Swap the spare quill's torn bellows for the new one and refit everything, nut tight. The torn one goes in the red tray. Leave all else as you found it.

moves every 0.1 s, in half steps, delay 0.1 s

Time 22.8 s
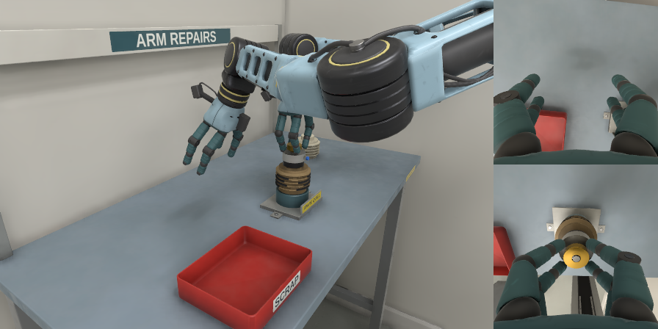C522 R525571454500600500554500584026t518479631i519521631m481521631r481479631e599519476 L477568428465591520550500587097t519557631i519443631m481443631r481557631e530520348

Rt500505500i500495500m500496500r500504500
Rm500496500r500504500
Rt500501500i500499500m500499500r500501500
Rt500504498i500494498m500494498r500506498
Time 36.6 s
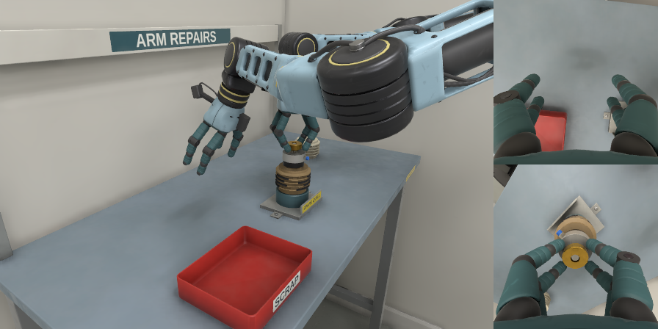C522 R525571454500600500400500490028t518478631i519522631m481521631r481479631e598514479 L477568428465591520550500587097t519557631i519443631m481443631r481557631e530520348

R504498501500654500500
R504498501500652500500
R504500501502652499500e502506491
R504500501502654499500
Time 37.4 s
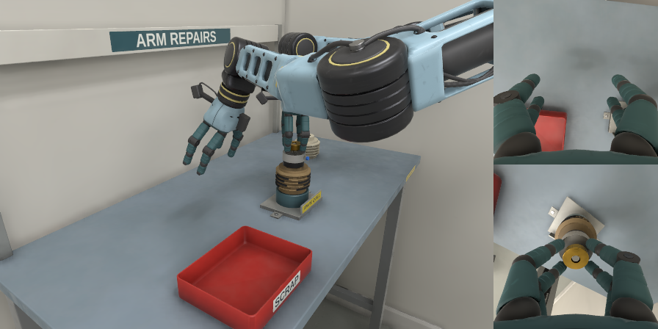C522 R525571454501600500522500598028t518478631i519522631m481521631r481479631e598518476 L477568428465591520550500587097t519557631i519443631m481443631r481557631e530520348

hold
R504498501500520500500
hold
hold
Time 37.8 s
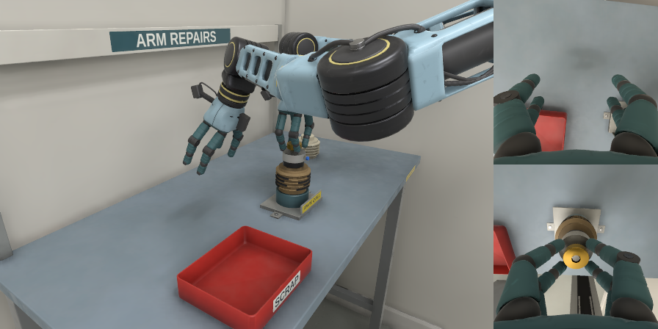C522 R525571454500600500554500584028t518478631i519522631m481521631r481479631e599518476 L477568428465591520550500587097t519557631i519443631m481443631r481557631e530519348

hold
Rt500505500i500494500m500495500r500504501
hold
Rt500505500i500494500r500504500
Rt500505500i500495500m500495500r500505500
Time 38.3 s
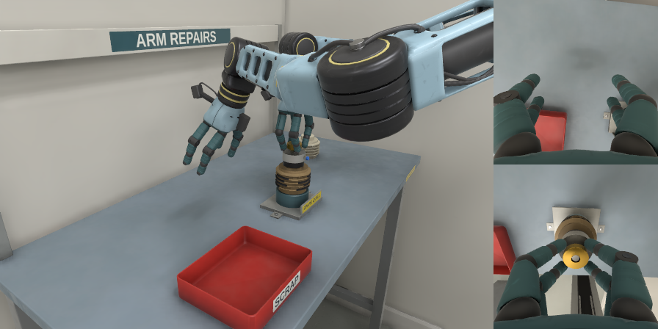C522 R525571454500600500554500584021t518481631i519518632m481518631r481481631e599518476 L477568428465591520550500587097t519557631i519443631m481443631r481557631e530520348

Rt500503499i500495498m500497499r500504498
Rt500505498i500491496m500491497r500509497
Rt500508496i500486493m500486494r500514494
Rt500508496i500487494
R504498499500474500500t500507497i500488495
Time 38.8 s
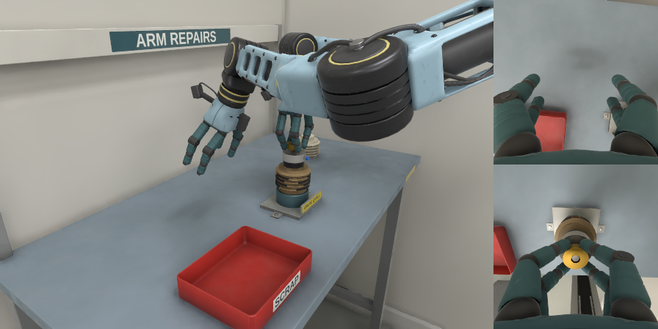C522 R525571454500600500554500584010t519486630i519513630m481515630r481485630e599518476 L477568428465591520550500587097t519557631i519443631m481443631r481557631e530520348

R504496499500428500500
R504496499500384500500
R504496499501358502500
R504496499499350502500
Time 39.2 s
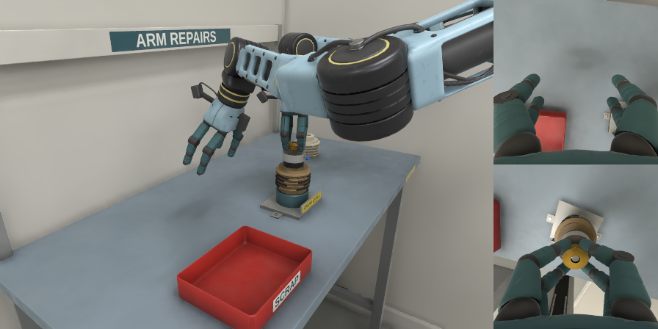C522 R525571454501600500514500599010t519486629i519513630m481515630r481485630e598518476 L477568428465591520550500587097t519557631i519443631m481443631r481557631e530519348

R504496499498346501500e496480507
R504496499500346500500
R504496501500346500500
R504496501498346501500
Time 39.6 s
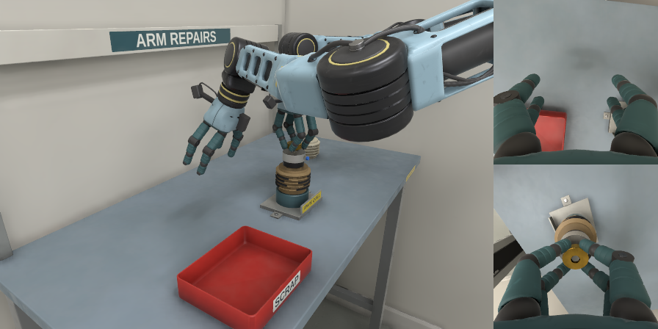C522 R525571454500600500425500566010t519487629i519513630m481515630r481485630e598515478 L477568428465591520550500587097t519557631i519443631m481443631r481557631e530520348

R504496501498346501500
R504496501498346501500
R504496501500346500500
R504496501500348500500e496484499
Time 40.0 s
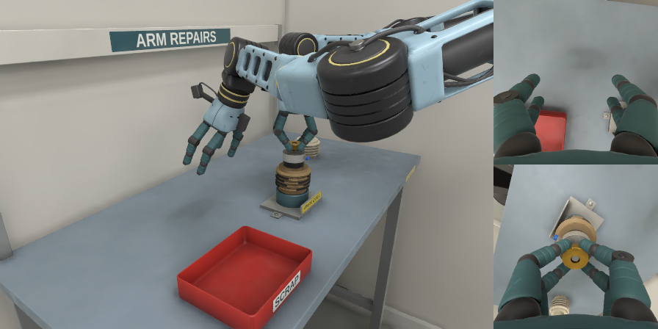C522 R525571454500600500402500483010t519487629i519512630m481515630r481485630e598514479 L477568428465591520550500587097t519557631i519443631m481443631r481557631e530520348

R502496501500348500500
R502496501498348501500
R502496501498346501500
R502496501500346500500
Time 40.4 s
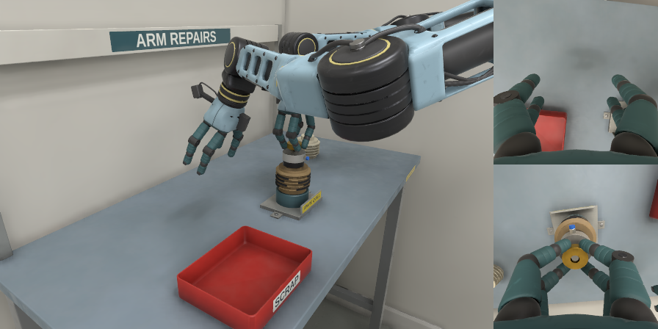C522 R525571454500600500451500413010t519486629i519512630m481514630r481485630e597512479 L477568428465591520550500587097t519557631i519443631m481443631r481557631e530520348

R502496501500346500500
R502498501500346500500e498488499
R502498501500346500500
R502496501500346500500
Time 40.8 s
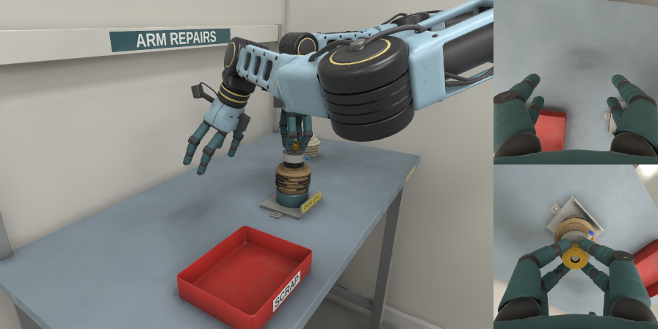C522 R525571454500600500526500404010t519487629i519513630m481514630r481485630e597511480 L477568428465591520550500587097t519557631i519443631m481443631r481557631e530520348

R502498501500346500500
R502498501498348501500
R502498501498348501500e498490499
R502496501498374501500
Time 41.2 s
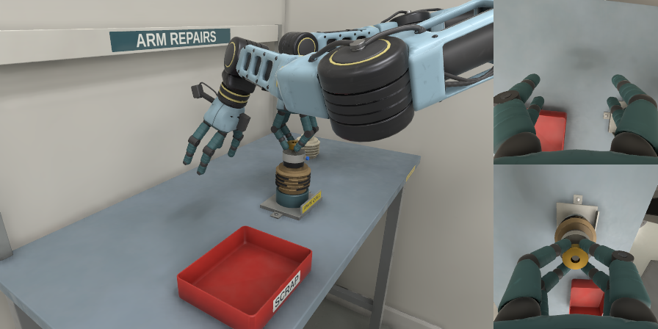C522 R525571454501600500591499460010t519487629i519512630m481514630r481485630e597510480 L477568428465591520550500587097t519557631i519443631m481443631r481557631e530520348

R502492499501420502500
R502490499
hold
R502494499500498500500
